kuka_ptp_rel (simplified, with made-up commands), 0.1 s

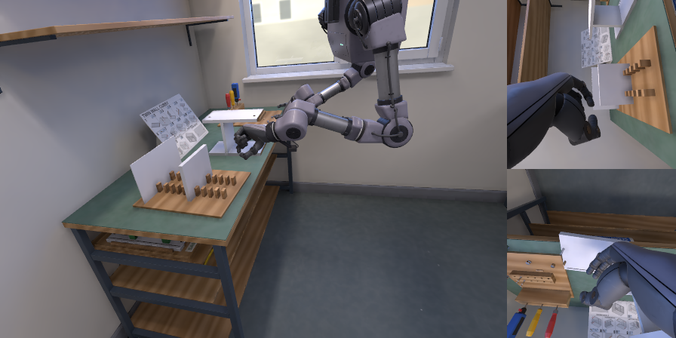R joints -44 25 113 -35 -44 -82, 271 -492 933, 67 -74 -9, 11 21 -97, 35, tips 15 22 124, 23 72 125, 5 71 125, -13 72 122, -33 72 110. L joints -15 9 128 34 -45 -81, 480 245 1026, 80 20 -57, -38 90 -21, 6, tips 16 -31 108, 22 -62 110, 5 -43 74, -11 -40 66, -27 -38 59. Torso joints 577. Base. Camera 399 1101 1417, 4 -88 -47, -99 2 -11

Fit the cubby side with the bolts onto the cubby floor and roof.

R: PTP_REL {A1 -1.23, A2 -0.12, A3 -1.91, A4 -4.23, A5 2.23, A6 0.89}
R: GRIP(35.1)
L: PTP_REL {A1 0.00, A2 -0.05, A3 0.00, A4 -0.01, A5 -0.02, A6 -0.03}
L: GRIP(6.8)
